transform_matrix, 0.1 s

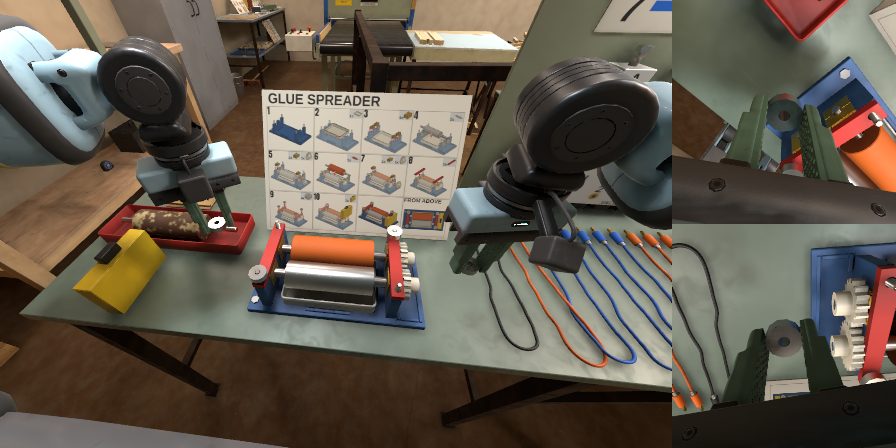R 425 -164 141, 1 -1 -100, -16 99 -1, 27. L 467 234 143, -1 1 -100, 56 -83 -1, 26. Base. Head 6 46. Camera 206 8 428, 69 7 -72, 10 -100 0
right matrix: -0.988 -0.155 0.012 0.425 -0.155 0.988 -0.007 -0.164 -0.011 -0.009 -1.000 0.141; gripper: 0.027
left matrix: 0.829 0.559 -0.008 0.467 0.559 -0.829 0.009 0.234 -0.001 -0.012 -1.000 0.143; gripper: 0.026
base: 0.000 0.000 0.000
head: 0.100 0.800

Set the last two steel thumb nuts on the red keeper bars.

right matrix: -0.825 -0.565 0.014 0.415 -0.565 0.825 -0.001 -0.122 -0.011 -0.009 -1.000 0.141; gripper: 0.000
left matrix: 0.500 0.866 -0.003 0.488 0.866 -0.500 0.008 0.198 0.006 -0.006 -1.000 0.143; gripper: 0.000
